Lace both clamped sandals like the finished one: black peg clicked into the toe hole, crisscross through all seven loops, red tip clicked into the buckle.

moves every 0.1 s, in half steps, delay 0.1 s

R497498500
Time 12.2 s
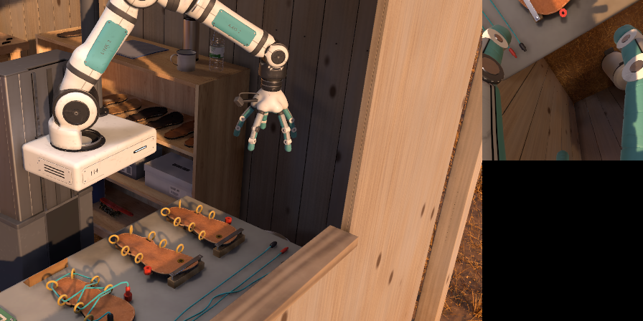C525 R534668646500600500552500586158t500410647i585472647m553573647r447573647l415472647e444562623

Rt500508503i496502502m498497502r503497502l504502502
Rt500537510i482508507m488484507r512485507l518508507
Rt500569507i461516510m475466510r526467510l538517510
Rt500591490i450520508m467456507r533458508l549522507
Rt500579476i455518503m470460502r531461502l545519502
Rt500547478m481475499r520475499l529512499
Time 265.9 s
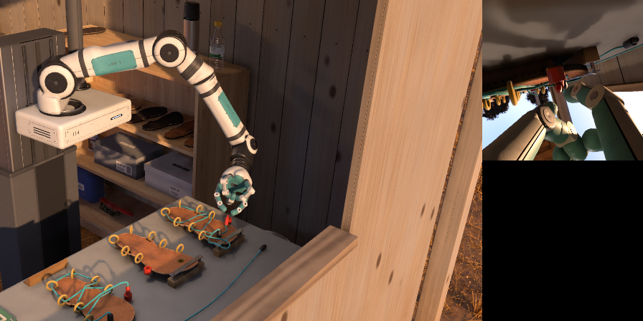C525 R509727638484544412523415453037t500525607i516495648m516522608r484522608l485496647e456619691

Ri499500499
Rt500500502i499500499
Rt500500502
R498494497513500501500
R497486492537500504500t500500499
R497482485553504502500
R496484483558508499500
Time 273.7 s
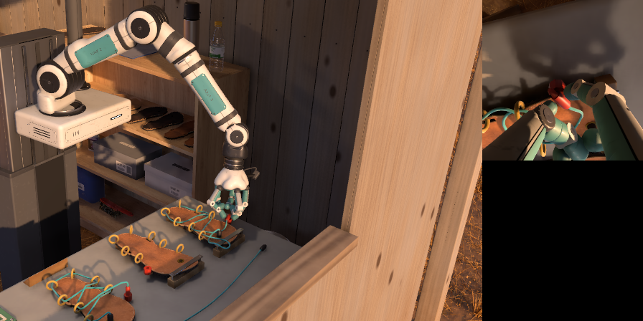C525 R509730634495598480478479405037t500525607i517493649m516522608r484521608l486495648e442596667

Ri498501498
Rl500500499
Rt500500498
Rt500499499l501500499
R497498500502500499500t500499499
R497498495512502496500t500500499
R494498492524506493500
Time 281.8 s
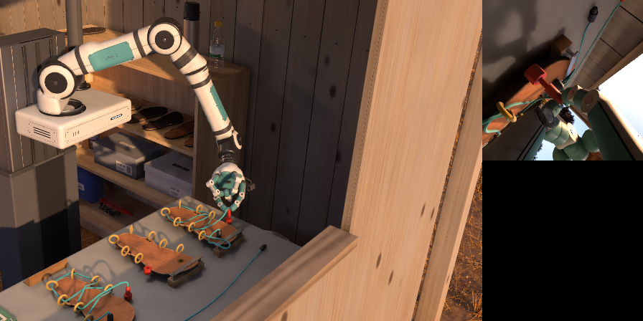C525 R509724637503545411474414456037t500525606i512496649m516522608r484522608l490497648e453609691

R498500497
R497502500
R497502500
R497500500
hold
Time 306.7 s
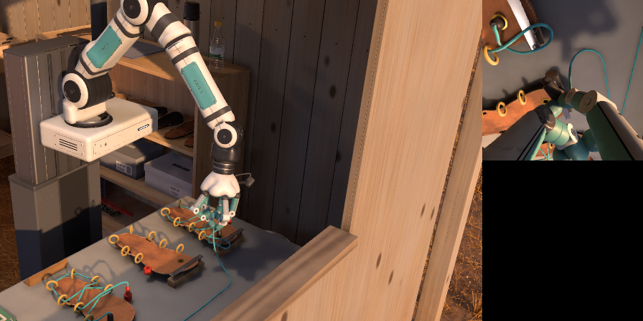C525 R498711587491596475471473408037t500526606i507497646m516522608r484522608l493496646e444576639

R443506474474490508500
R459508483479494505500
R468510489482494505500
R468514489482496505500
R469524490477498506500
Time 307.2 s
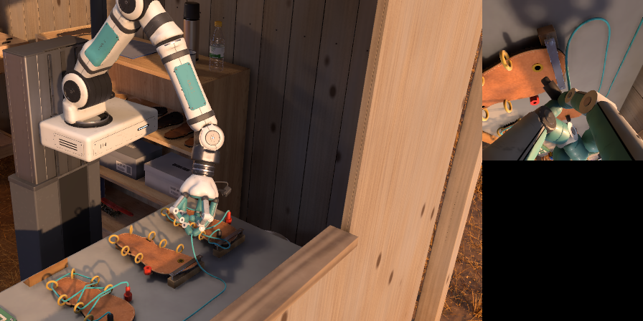C525 R484713580488587452482450415037t500526606i507497646m516522608r484522608l493496646e442575640

R469538495470498506500
R478542501466498507500
R486540505466498507500
R494534509466500507500
R498526511469500505500
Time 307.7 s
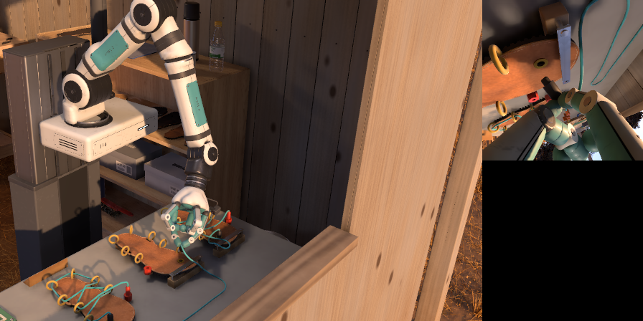C525 R478722579484570430487428432037t500526606i507497646m516522608r484522608l493496646e456586640

R500514507481500504500
hold
hold
hold
hold
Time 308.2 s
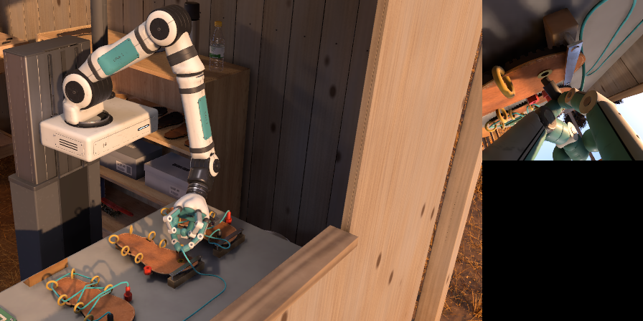C525 R478725580482560422489420441037t500526606i507497646m516522608r484522608l493496646e460590641

hold
R498498497
R497498492
R496500491
R496500491
hold
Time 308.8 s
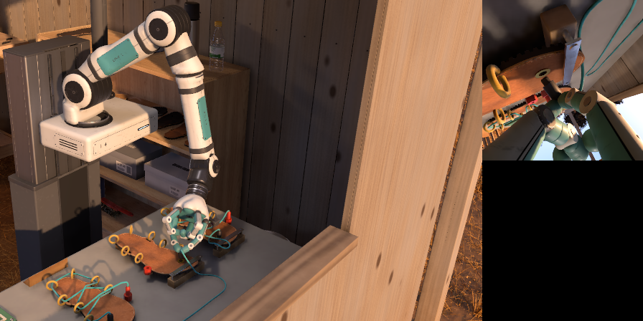C525 R478725578482561423489420441037t500525607i507497646m516522608r484522608l493496646e460590640

hold
hold
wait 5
R495504496
R494508495
R494508495
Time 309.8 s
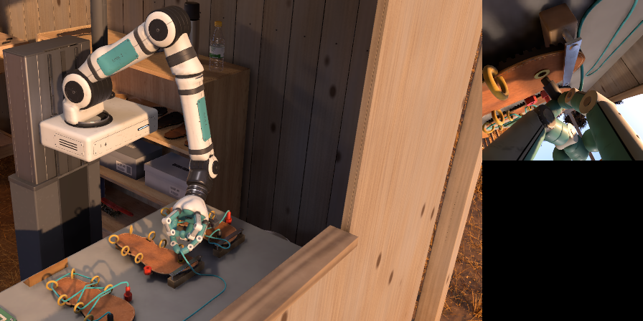C525 R478726578482560422489420440037t500525607i507497646m516522608r484522608l493496646e460590640

R496504498
R497502500
hold
hold
R497496500
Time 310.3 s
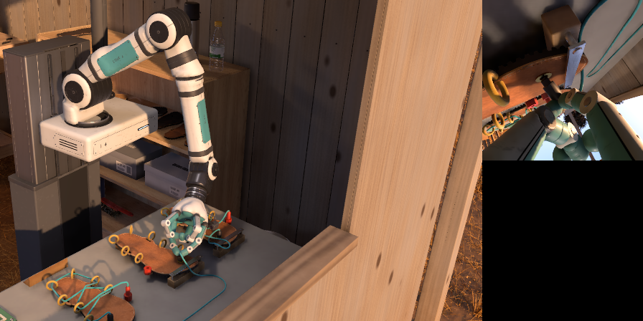C525 R477727577482560422489420441037t500526606i507497646m516522608r484522608l493497646e461591639

R497494500
R497494500
hold
R500498500
R501500502
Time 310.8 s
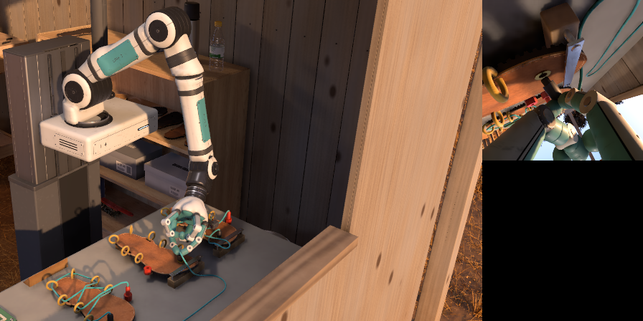C525 R477726577482561423489420440037t500525607i507497646m516522608r484522608l493496646e460591639

R501502502
R500504500
hold
hold
R497500500
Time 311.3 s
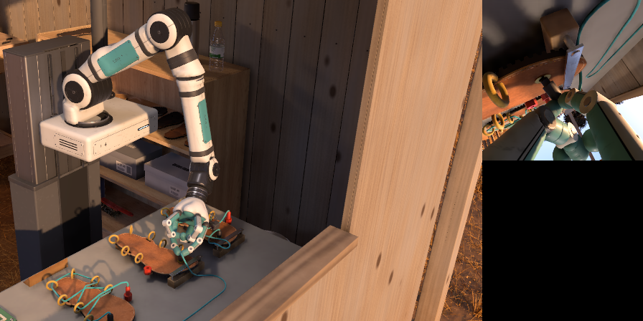C525 R478727578482560422489420441037t500526606i507497646m516522608r484522608l493496646e461592639

hold
hold
hold
R497500502503498498500t500500503i498502499l502503498
R497500507505498497500i498503498l503504498
R496500508506500498500i497503497l504504497
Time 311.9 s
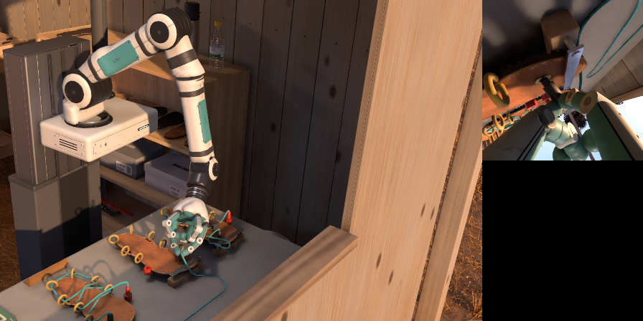C525 R478727578483562423488421439037t500526608i507498646m516522608r484522608l493498646e460591639

R497500507506500498500i495502497l506503496
R497500507506500498500i494499497l507501496
R497502507506498498500i492496497l508498496
R496502505512498496500i491493497l509495496
R497506502520498493500i490490497l511492496
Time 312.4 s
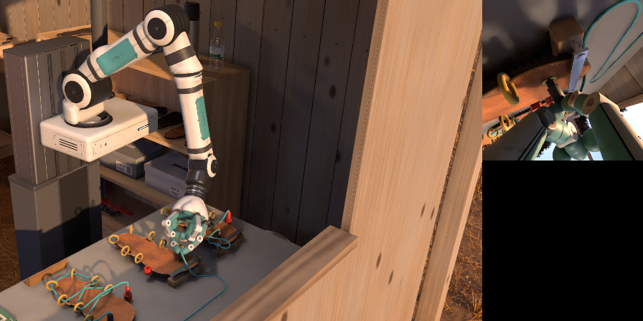C525 R478727580484566426488425435037t500526609i507502645m516522608r484522608l493502645e458588639

R496508501521498492500l512490496
R494510502520496493500l512490495
R496512505515498497500
hold
hold
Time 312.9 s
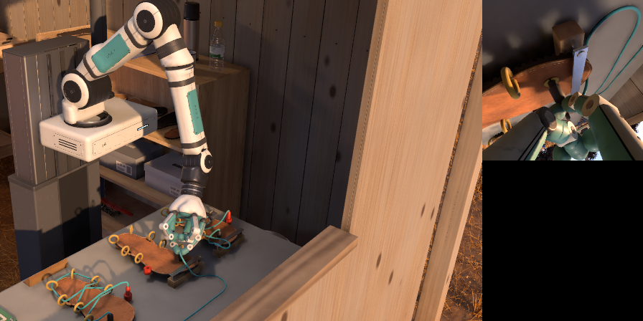C525 R478728580489576436485435426037t500526609i507504645m516522608r484522608l493503645e453585637

R497510507
hold
R497512507
R497516510
R498518511
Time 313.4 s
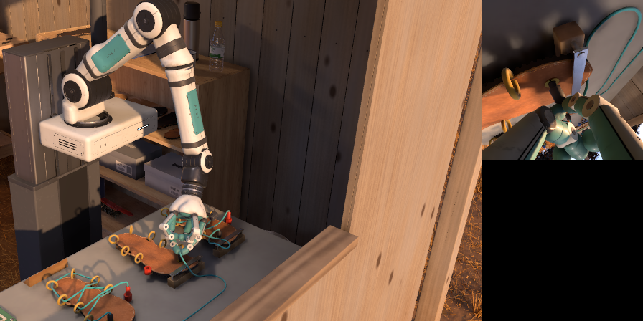C525 R478728580489576436485435426037t500526609i507504645m516522608r484522608l493504645e454585637

R496518512
R496518512i499489501l502489501
R496520512i499486501l502486501
R498518511i501486501l501486501
hold
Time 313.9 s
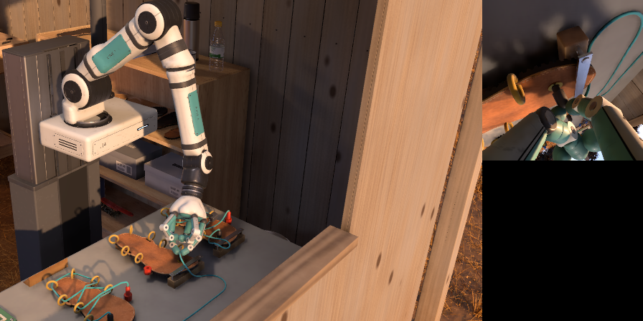C525 R478730581489576436485435425037t500526609i510505646m516522608r484522608l491504646e455586638

Ri496487499l505487499
Ri492488498l507491498
Ri496499499l503502499
Ri498505500l501507500
R496498501i499507500l500509499
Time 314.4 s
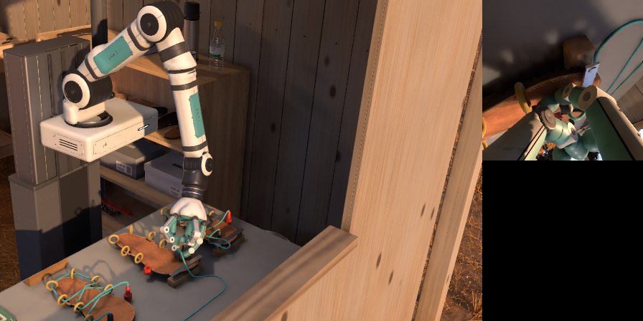C525 R478731582489577437486436425037t500526609i507491646m516522608r484521608l494491646e455587637

Ri499505499
R496498498
hold
Ri498502499
Ri496504498
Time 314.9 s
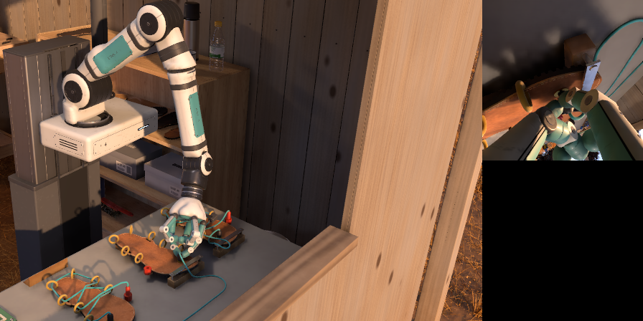C525 R478731582489577437486436424037t500526609i508496646m516522608r484522608l493498646e455586637

Ri508498501l492498501
hold
Rl492497501
Ri508497500l494498501
Ri504499500
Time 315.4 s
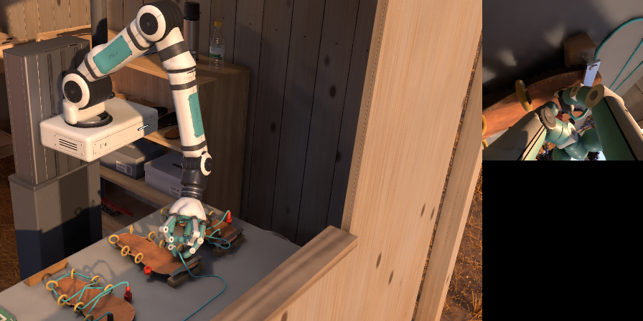C525 R478731582489577437486436425037t500526609i515495647m516522608r484522608l486495646e455586637

hold
hold
hold
Ri499500500
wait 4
R498500501
hold
hold
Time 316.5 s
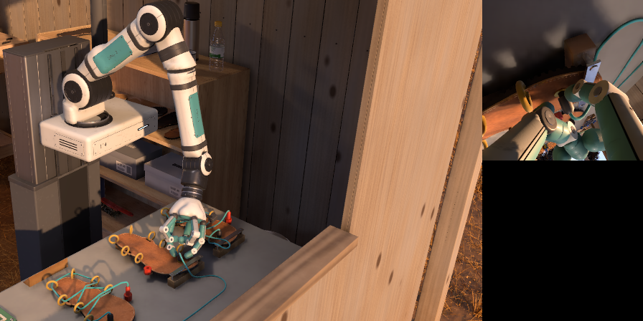C525 R478731582489577437486436425037t500526609i517494647m516522608r484522608l483494647e455587637

hold
R497490502519498496500
R496480505537492494500
R494474502542482490500
R492480499538472491500
R492486496527472493500
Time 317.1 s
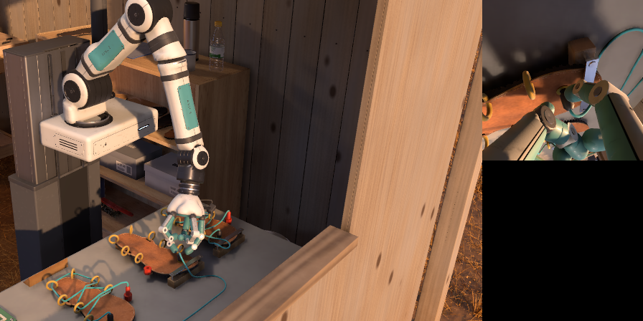C525 R478728583495588453489453412037t500526609i517494647m516522608r484521608l483494647e446580635

R493490493519478496500
R494494495516482499500
R495494493513484498500
R495496493513486498500
R495498493514488500500
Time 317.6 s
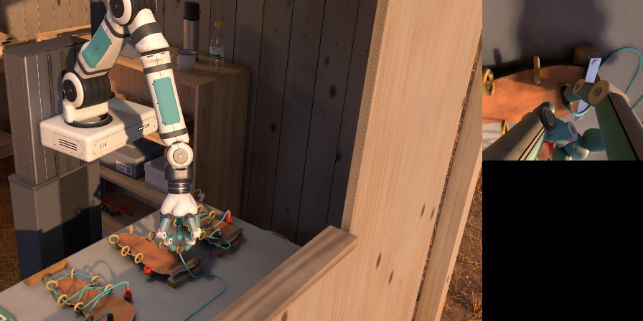C525 R477726582507596472507472404037t500526609i517494647m516522608r484521608l483494647e437576631

R495500493514490500500
R498500494514490500500
R498498494513490501500
R498498494514490502500
R499500488522488504500
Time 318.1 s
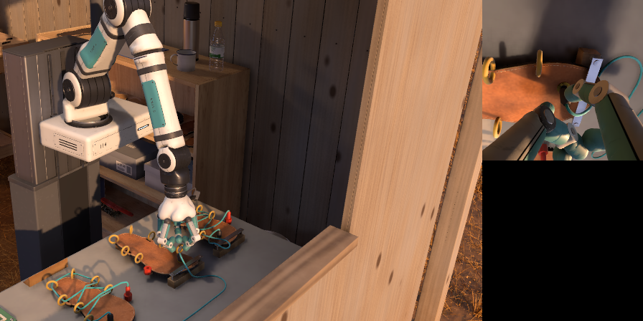C525 R476726581509598484515482403037t500526609i517494647m516522608r484521608l483494647e435576628

R501504480534486503500
R502504482530488501500
R501500492514492500500
hold
hold
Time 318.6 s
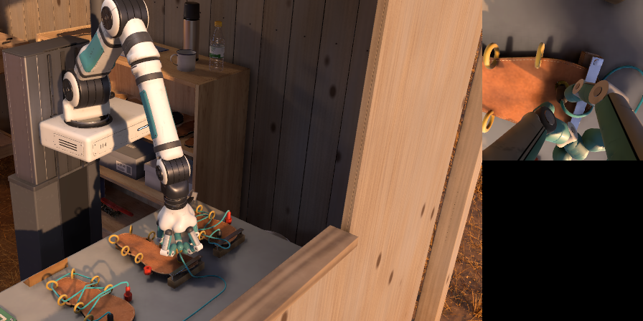C525 R477727577507600505524503403037t500526609i517494647m516522608r484521608l483494647e435581621

hold
hold
R496500498509500496500
R495500493520500491500
R495500489522500487500
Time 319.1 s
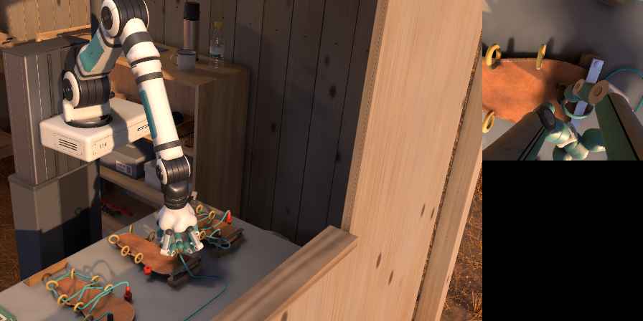C525 R477727578508599507525505403037t500526609i517494647m516522608r484522608l483494647e435582620

R494500492521500488500
R496500498514500492500
hold
hold
hold
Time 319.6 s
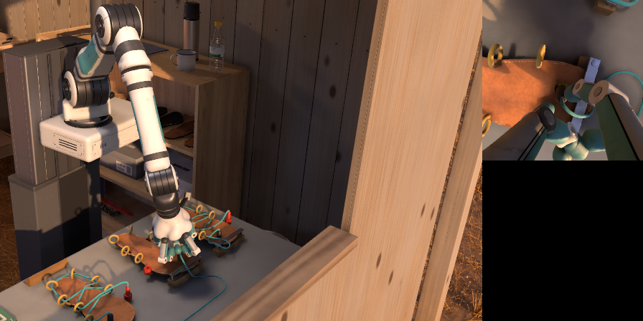C525 R476727576516596522526518405037t500526609i517494647m516522608r484521608l483494647e433585614

R498498501
hold
Ri492503499l508503499
hold
Ri492503499l508503499
Ri493502499l507502499
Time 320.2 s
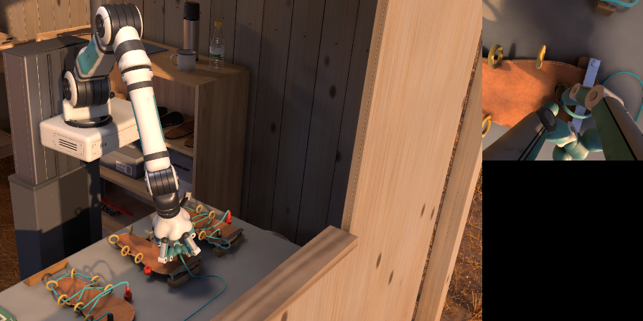C525 R476727577516596522526517405037t500526609i510496646m516522608r484522608l490497646e433585614

hold
Rl503501499
hold
hold
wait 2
R502498506487500509500
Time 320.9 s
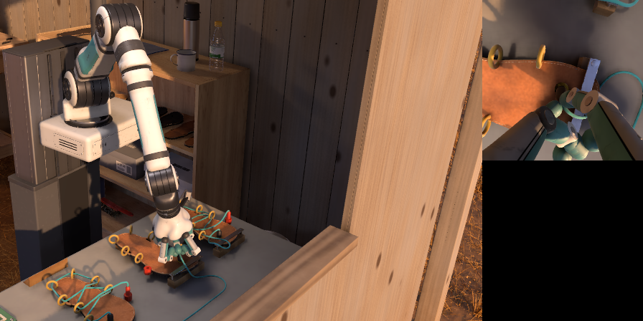C525 R476727577516596522526517405037t500526609i508497647m516522608r484522608l492498647e433585614

R504498512475498517500
R507496517471498521500i498501499
R509498516472500520500
R506500508481502511500
R502506503l503499499
